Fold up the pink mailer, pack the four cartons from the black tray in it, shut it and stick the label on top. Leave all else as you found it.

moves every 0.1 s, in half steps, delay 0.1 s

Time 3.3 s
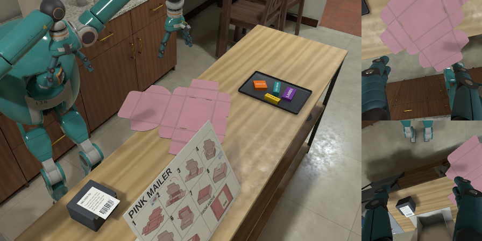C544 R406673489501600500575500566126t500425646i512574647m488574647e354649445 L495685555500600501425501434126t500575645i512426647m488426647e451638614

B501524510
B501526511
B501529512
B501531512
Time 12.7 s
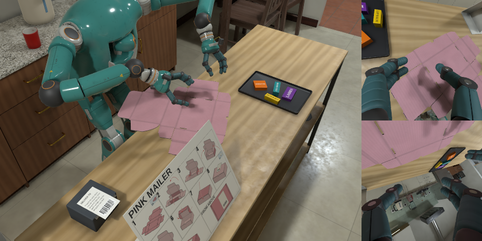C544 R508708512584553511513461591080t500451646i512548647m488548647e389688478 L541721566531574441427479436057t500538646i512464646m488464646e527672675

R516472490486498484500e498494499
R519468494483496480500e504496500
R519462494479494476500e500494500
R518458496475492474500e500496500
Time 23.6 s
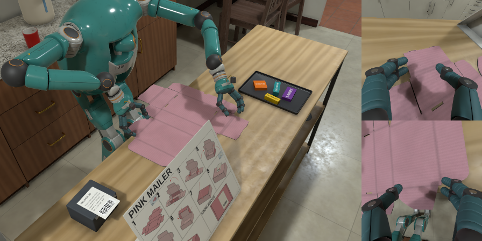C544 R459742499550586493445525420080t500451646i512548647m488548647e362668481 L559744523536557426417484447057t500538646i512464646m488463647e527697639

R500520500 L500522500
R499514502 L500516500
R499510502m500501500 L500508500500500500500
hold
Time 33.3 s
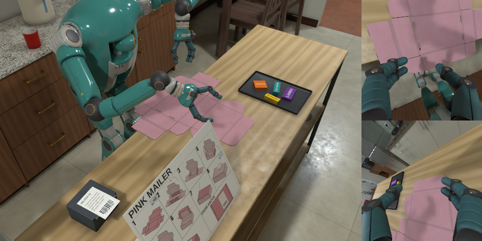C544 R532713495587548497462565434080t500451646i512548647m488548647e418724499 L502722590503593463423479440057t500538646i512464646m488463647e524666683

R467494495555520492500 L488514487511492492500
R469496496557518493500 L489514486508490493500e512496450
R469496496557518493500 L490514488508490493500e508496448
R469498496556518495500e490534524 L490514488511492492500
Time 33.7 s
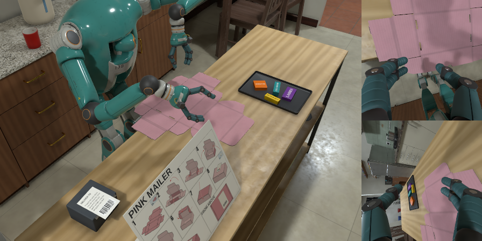C544 R525712494590543503460588474080t500451646i512548647m488548647e413731502 L500726587511595471426488433057t500538646i512464646m488463647e527667672

R470498496556518495500 L488514487511492492500
R471500495557516497500 L488516487510492494500
R473498496557514497500 L491514487508492493500
R475504496557514497500 L491514487509492491500
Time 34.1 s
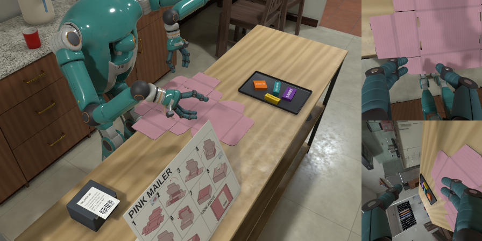C544 R518711493592537509462590520080t500451646i512548647m488548647e411738507 L498729585518596479430498428057t500538646i512464646m488463647e529668660

R476504495559514498500 L488514487509492491500
R476504495558512500500e500522527 L488514487509492491500
R478506496557512502500e502520528 L490514488509492491500
R479508498559510503500e501518525 L490516488510492494500
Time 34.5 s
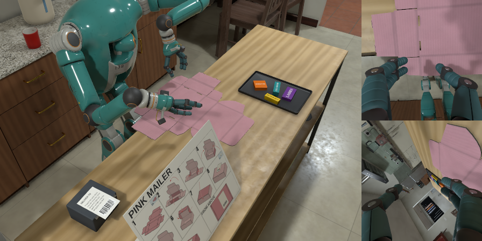C544 R513712492594531515466575556080t500451646i512548647m488548647e410743513 L496731582525596486435506425057t500538646i512464646m488463647e529669648

R479508496559510503500e501516525 L490514488510490494500
R479510496559508503500 L490514488509490491500
R482510496558508504500 L489514486509492491500
R484514496559508507500 L488516487509492491500
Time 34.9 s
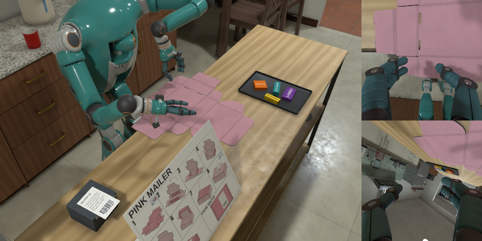C544 R508714491595524522471537588080t500451646i512548647m488548647e410747518 L494735580532594496441517421057t500538646i512464646m488463647e527670637

R484514496560506505500 L490516488509492491500
R486514497559504507500 L490514488507492490500e483498454
R486516497558504509500 L490514488507492490500e479490452
R487516498558504509500 L488514487509492491500e478490454
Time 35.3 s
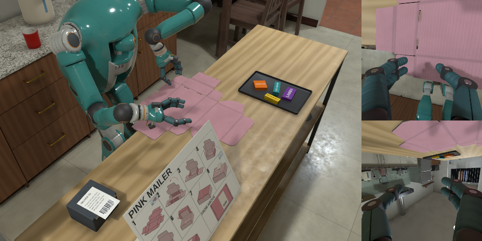C544 R505717491595518527473497596080t500451646i512548647m488548647e410749522 L492738577538592503447525419057t500538646i512464646m488463647e523671625

R487520498558502509500 L490516488508494493500e478494458
R490518497558500509500 L496522491504496496500e485502472
R490522497559500512500 L497530496502496496500
R492520498559498512500 L501528498
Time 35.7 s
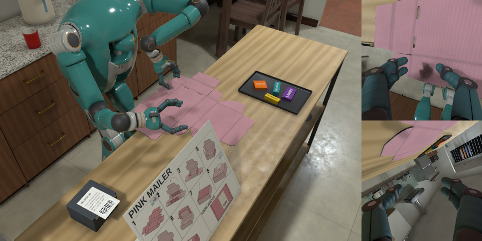C544 R502721490594510533477448582080t500451646i512548647m488548647e411751526 L490743575543590511453532418057t500538646i512464646m488463647e519670617

R492524498558498513500e509502513 L501526498
R495524497557498515500e512502513 L503522499
R496526498557496515500 L505518498
R496528498557494515500 L504512497t500501500
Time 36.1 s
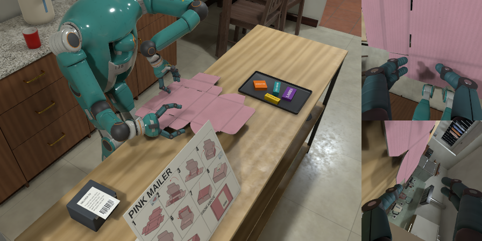C544 R500726490592505538482419555080t500451646i512548647m488548647e412751528 L491747575544589511454532417057t500537645i512464646m488463647e519673615

R498528499557494515500 L504508497t500501500
R504526504551492514500 L504506497
R513522511540488513500 L503504499t500502500
R530514521524484510500
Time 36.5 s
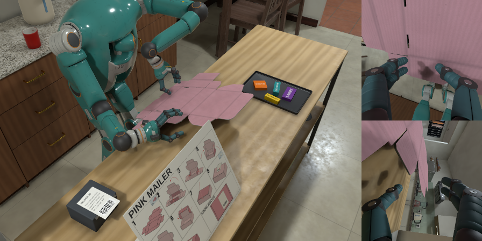C544 R501732491589497545491401512080t500451646i512548647m488548647e413751529 L491749574544589510454532417056t500537645i512464646m488463647e519675615

R545506536509480504500e533478492 Lt500503500
R553502542502478501500e540472491
R555500543500478500500e539468488
R549498540498478499500 Lt500503501
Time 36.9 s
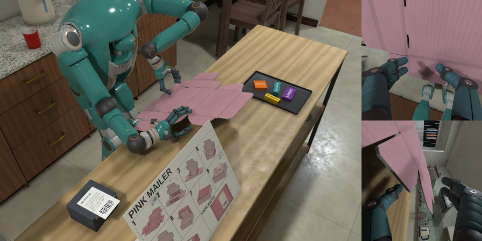C544 R509733498583496556493400503080t500451646i512548647m488548647e420747527 L491749574544589510454532417057t500537645i512464646m488463647e519675615

R541496538496480496500 L501500498
R520492528491486487500 L502490496
R500488518487492480500 L504478496
R495490506491496487500 L509468491498500499500
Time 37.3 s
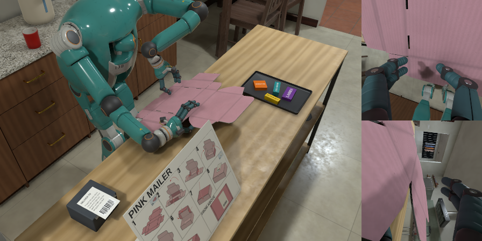C544 R517732507573493568485401506080t500451646i512548647m488548647e426740524 L492748574544589511454532417058t500539646i512464646m488463647e519674615

R496494503 L513462484496502498500t500501500
R500498500498500499500t500501499 L519470462487504494500t500499500
L527482442479506489500
L530492430473508487500
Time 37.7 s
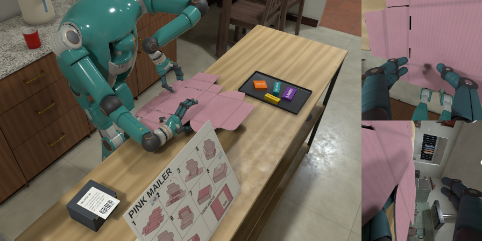C544 R516731508572493569481402509080t500451646i512548647m488548647e426740524 L495741568547588503453528416059t500540646i512464646m488463647e519670616

L532496427471508486500t500499499
L531500428471508486500
L530502435473508487500t500499500
L521512454481506493500
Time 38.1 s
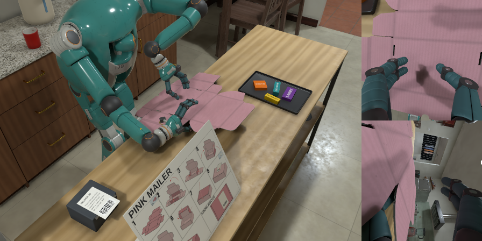C544 R516731508572493569481402509080t500451645i512548647m488548647e426740524 L502740553555582485451517415058t500538645i512464646m488463647e518670614

L510524476488504496500
L504530491
Rt500500501 L501534498
L499538502
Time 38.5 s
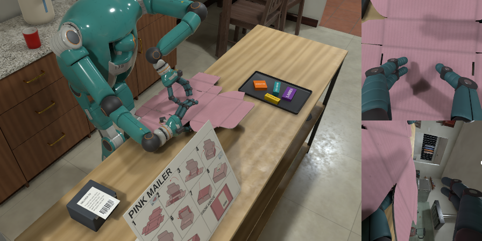C544 R516731507572493569481402509081t500450645i512548647m488548647e426740524 L505744546557578475449511415057t500537646i512464646m488463647e518674614

R500498500t500503501 L498540504t500502500
Rt500505501 L497530505
Rt500506500 L499526506
Rt500507500 Lt500504501
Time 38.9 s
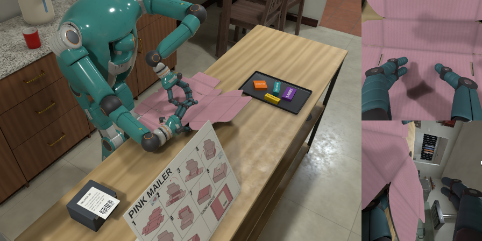C544 R516731508572493569481402509084t500447646i512548647m488548647e426740524 L505747545558577474449510415056t500536645i512464646m488462646e517677613

Rt500507500 Lt500505501m500502501
R500496500499500497500t500507500
R490490506488496483500t500507500 Lt500506501
R478484513478492467500t500507500
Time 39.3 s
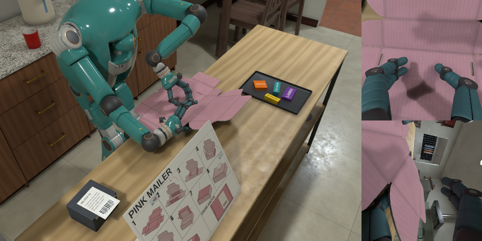C544 R515731508571492570479403510082t500449645i512548647m488548647e426740524 L505747546558577474449510415056t500536645i512464646m488462646e518677613

R472482515475490461500e499504506 Lm500502501
R472484515475490461500t500506500 Lt500507501
R471488517474490462500e487504491 Lt500507502m500503502
R471492517470488465500e475506479 Lt500507502
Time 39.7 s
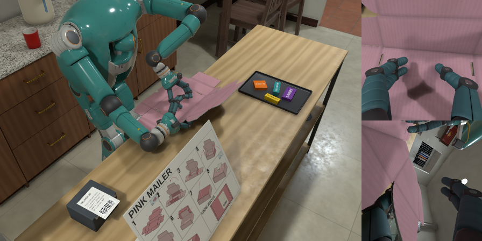C544 R510727511564486575454415524080t500451645i512548647m488548647e426741525 L505747546558577474449510415056t500536645i512464646m488462646e518677613

R471494517470488467500e473504473 Lt500507502
R472498515470488467500e471502472
R472500515468488466500e470500470 Lt500508501m500502501
R474504516466488470500t500504500e470500470
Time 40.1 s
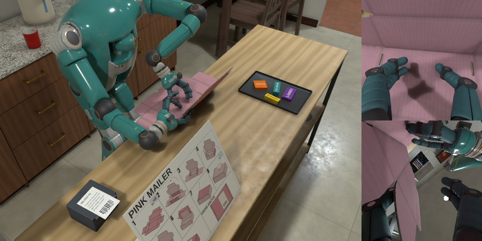C544 R503726516553490584428442538079t500452645i512548647m488548647e420742520 L505747546558577474449510415056t500537646i512464646m488463647e518677613

R474506516465490471500e470500474
R474508516465490471500e470500476
R473510518463490471500e469500478 Lt500509501
R473514518462492472500t500503500e470504485
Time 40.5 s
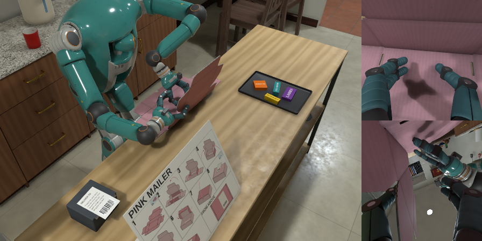C544 R497727520546502589415472544079t500452645i512548647m488548647e413742514 L505747546558577474449510415056t500537646i512464646m488463647e518677613

R474514516462492474500e465502480
R475516514462490477500e467498477
R476516508464482478500e481488475 Lm500501500
R480514504470478480500e492476467 Lt500510500
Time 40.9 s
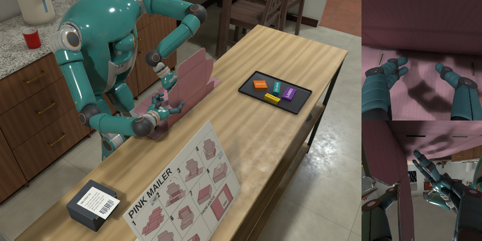C544 R491730524542519589409503542079t500452645i512548647m488548647e406742510 L505747546558577474449510415056t500537646i512464646m488463647e518677613

R495502497489488495500e499478475
R509490491509500509500t500502500
R521480488527512518500 Lm500500501
R529474487538520526500
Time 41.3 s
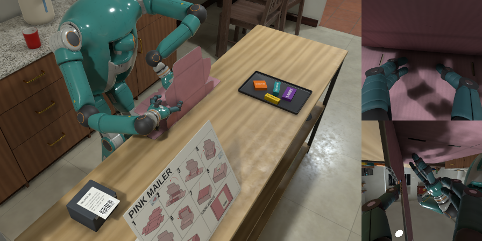C544 R490730523536524590407508535079t500452645i512548647m488548647e406738505 L505747546558577474449510415057t500538645i512464646m488464646e518677613

R530478484542520532500 L496526503t500510501
R532486480542516532500
R535494479544512533500
R536498478543512535500t500501501 Lm500499501
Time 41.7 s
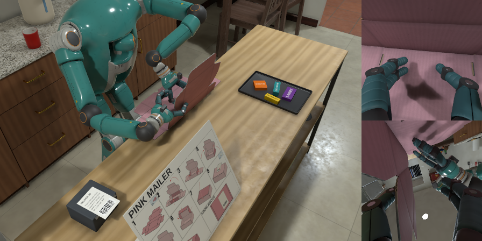C544 R497725520545503589415471544079t500452645i512548647m488548647e408739507 L505747546559577474449510415057t500538645i512464646m488464646e518677613

R534502477540512536500
R533506478540512536500e512506513 Lt500510502m500499502
R533508478537514538500e507508513
R532510476536514540500t500500499
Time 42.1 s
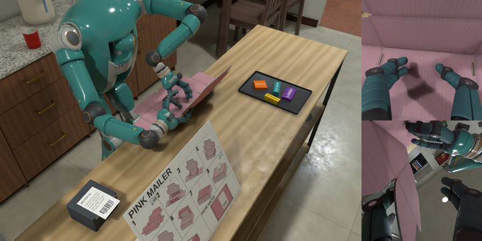C544 R504725515554489583432436536079t500452646i512548647m488548647e411738508 L505747546559577474449510415056t500537645i512464646m488463647e518677613

R527510473533516537500
R521510470530518535500
R508506462525520530500t500499500
R495506453521522524500 L498526504m500498501
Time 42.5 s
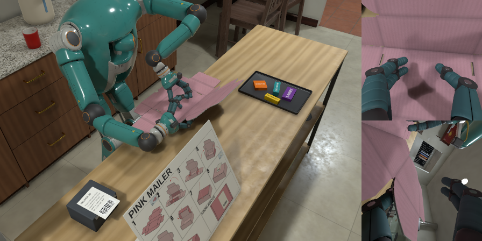C544 R510726509567487573457413524079t500452645i512548647m488548647e410740509 L505747546558577474449510415056t500537646i512464646m488464647e518677613

R480506445515524519500 L498516504
R465504445509526513500 L498506504504500504500
R445502448504524509500e429524503 L500496504509500513500m500497500e504484509
R430500461502518505500 L503486508514502525500t500508500
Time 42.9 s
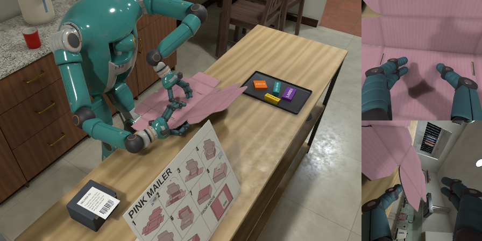C544 R504727497581490558473406521080t500451646i512548647m488548647e399743508 L505747546556579475449510415061t500541646i512464646m488463648e518676613

R420500489500504509500 L506484510519504534500t500501499m500500499
R416500521499488515500 L507488513522504542500t500494499m500501499
R416502539499478520500 L507494513522502546500t500492499
R416502548501472521500e441488488 L508496511522502546500
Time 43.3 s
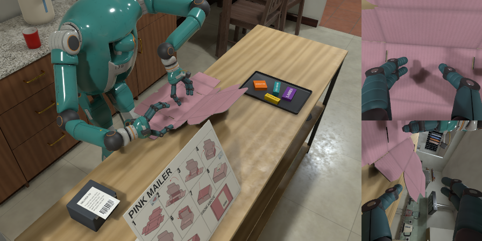C544 R489727495582496556480404522080t500451646i512548647m488548647e383746507 L506745549536592485445508417064t500544646i512464646m488462647e521673620

R415502549502474519500e442492496 L506500510520504541500
R415502549502482514500e435498505 L504504509516504535500
R413504553502490510500e424506522 L504518506512502521500
R414504556504496504500 L501530503504500509500
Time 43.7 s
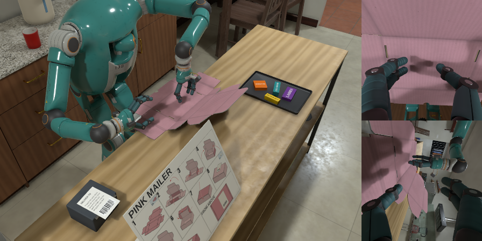C544 R467727507571507570491402519080t500451646i512548647m488548647e368744506 L506745551503600500441501419058t500539645i512464646m488463646e523675623

R416504556505506498500 L499536502501500503500
R418506557507512495500 L500534500
R422514557508514493500e412522599 L500528500
R433524554509514491500e427524611 Li500500501m500501501
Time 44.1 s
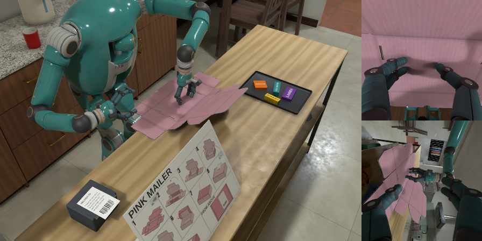C544 R450728519574505567491402516080t500451646i512548647m488548647e347747519 L506748551501600501441501419058t500538645i512463646m488462646e522678622

R449540548510514489500
R462556544509514487500
R476564544509512487500 Lt500501501
R490562542508510488500 Lm500502502
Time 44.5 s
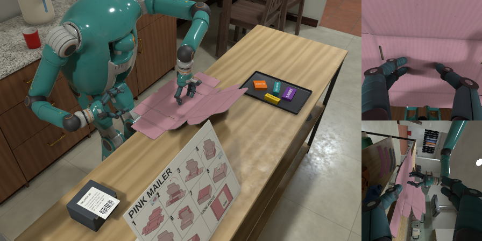C544 R437738531582492556484402511080t500451646i512548647m488548647e334751544 L506748551501600501441501419058t500538645i512463646m488462646e522679622

R519544543506506492500e516516562 Li500501502
R547524544e530520535 Lm500503502
R565510544e537520516 Lt500501501
R573502543500500500500e540520509
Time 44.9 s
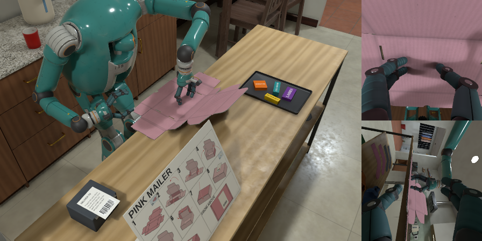C544 R443746541584486552479403508080t500451646i512548647m488548647e336755559 L506748551501600501441502419058t500538645i512463647m488462647e522679622

R577500543e544522506
R572502540e542520505
R544500524e526510502
Re509502500 Lm500503501
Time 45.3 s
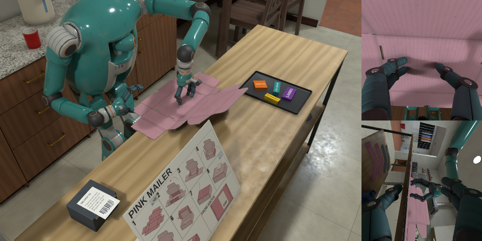C544 R457746550584485552479403507080t500451646i512548647m488548647e346759561 L506748551501600501441502419058t500538646i512463647m488462647e522679622

hold
R501502498
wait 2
R504502496
hold
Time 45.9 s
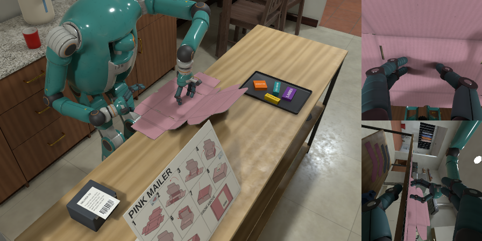C544 R458746551584486552479403508080t500451646i512548647m488548647e347760561 L506748551501600501441502419058t500538646i512463647m488463647e522678622

hold
Li500499500
Lt500501500
Lm500504500
R501490498499500502500
R496472498500500504500 L502526501t500502501
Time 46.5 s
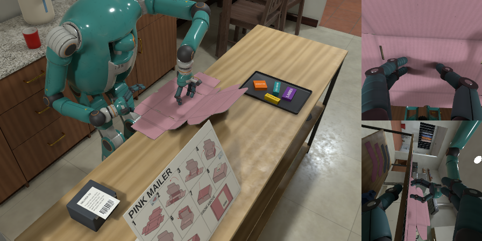C544 R459746550584486552479403508080t500451646i512548647m488548647e347760561 L506748551501600501441502419058t500538645i512463646m488462646e522678622

R499460497502500510500 L502522501m500504501
R509456496501502516500
R520454492499504520500
R526456488499502520500t500504500
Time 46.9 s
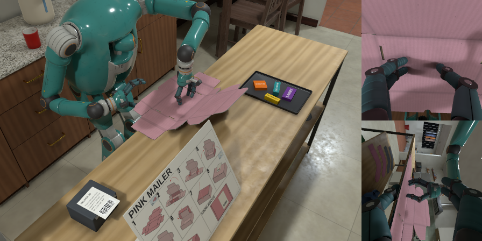C544 R459737550585494552489401508085t500446645i512548647m488548647e345759555 L506748551501600501442501419058t500538646i512464646m488463646e523679622

R532462485498500521500t500507501e534502432 Lt500501500
R538466483497500523500t500509501e549500424 L499522502
R543472481497498523500t500510501
R546478478495496524500t500510500 Li500498501
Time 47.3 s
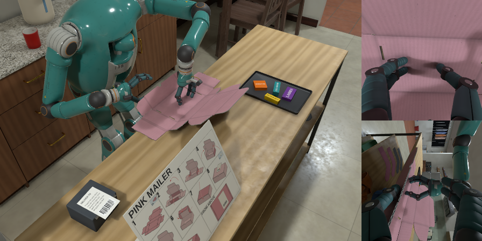C544 R465730547585511552507401509084t500447645i512548647m488548647e351758540 L506748551501600501442501419058t500539646i512464646m488463646e523679622

R550486476495494524500t500509500
R550494476493492523500t500509500
R550502476493490523500 Lt500500501
R548510475491488522500
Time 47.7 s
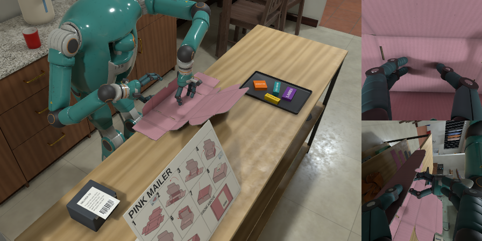C544 R475727543578529556525404514079t500452645i512548647m488548647e366754521 L506748551501600501442501419058t500539645i512464647m488464646e522678622

R545516478492488521500 Lt500499500m500502501
R536518482492490516500 Lt500499500
R525518486495494511500t500501500 Li500497501
R516514490497496505500t500499501
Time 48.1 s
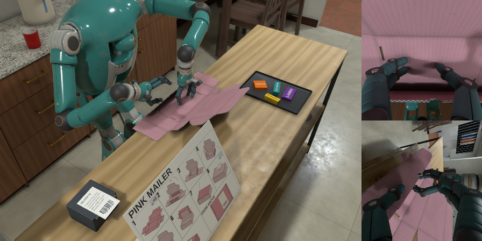C544 R482730539568542560537410521074t500457645i512548647m488548647e380748509 L506748551501600501442501419058t500539646i512464647m488464646e522678622

R510510494497498501500t500497501
Rt500496501 Lm500502501
Rt500494500
Rt500493500 Lt500498500m500501501
Rt500492500
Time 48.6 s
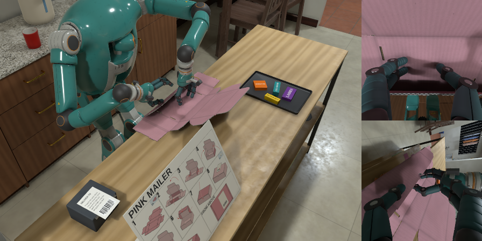C544 R483731539567544560539410522074t500457646i512548647m488548647e382747508 L506748551501600501441501419058t500539646i512463647m488464647e522678622

Rt500491500
Rt500490499
Rt500489499
R504508496t500489499
Rt500488499
Rt500488499 Li500497500
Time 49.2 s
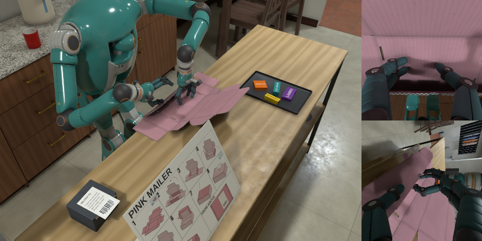C544 R483730539567543560538410522076t500455645i512548647m488548647e382747508 L506748551502600501441502419058t500539646i512463647m488464647e522678622

Rt500487499 Lm500500501
Rt500487499
Rt500486499 Lt500498500
Rt500486499 Li500497501
Rt500485499
Lt500498500
Rt500485499
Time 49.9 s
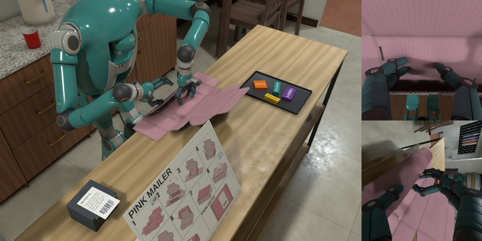C544 R483730539567543560538410522078t500453645i512548647m488548647e382747508 L506748551501600501441501419058t500538646i512463647m488463646e522679622

Rt500485499
Rt500484499
hold
hold
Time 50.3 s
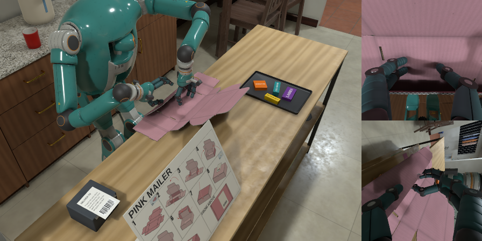C544 R483730539567543560538410522079t500452645i512548647m488548647e382747508 L506748551501600501441501419058t500538646i512463647m488463646e522678622

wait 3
Rt500484498
hold
Lt500497500
R500510496
R495506497499502497500 Li500498501
R483500503504506488500 Lm500500502
R467490513508512479500t500489499
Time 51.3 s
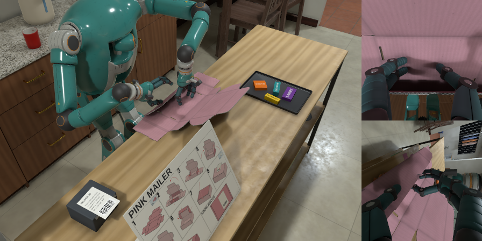C544 R483730539568543560537410522084t500447645i512548647m488548647e381747508 L506748551501600501441501419058t500538646i512463647m488463646e522678622

R454490522509514473500t500495499
R447498525509514469500t500500499 Lm500500501
R446508527508512466500t500505501 Lt500498499
R448516528508508466500t500509502
